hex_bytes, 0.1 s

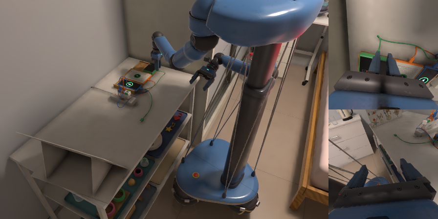R 194 943 1276, -63 41 -66, -72 0 69, 92. L -55 983 1538, -3 100 1, -41 -1 -91, 21. Base. Camera 1054, -1 67 75, 100 1 0

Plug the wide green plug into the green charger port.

80080080080080080004D81F8E37EA7E97D7735AF1800800800
